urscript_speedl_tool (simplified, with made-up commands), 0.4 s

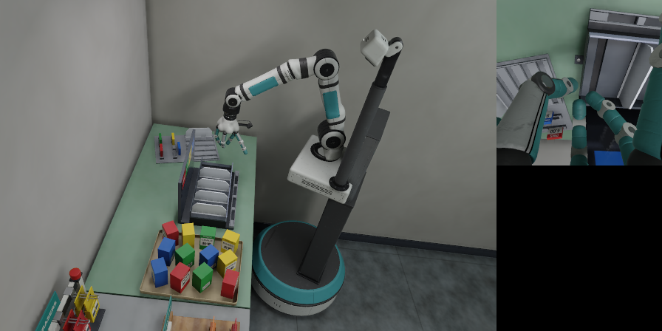R 26 1051 1362, -6 100 -1, -77 -5 -63, 17, tips 0 -16 146, 111 -36 131, 10 13 147, -10 13 146, -109 -35 132. Base. Camera 1228, 9 65 75, 99 -13 0

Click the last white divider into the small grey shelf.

speedl(in_tool([-0.194, -0.012, 0.025, 0.05, 0.00, 1.49]), a=5)
rq_move(228)
set_thumb([0.000, 0.000, 0.000])
set_index([0.000, 0.000, 0.000])
set_middle([0.000, 0.000, 0.000])
set_ring([0.000, 0.000, 0.000])
set_little([0.000, 0.000, 0.000])
set_base([0.000, 0.000, 0.000])
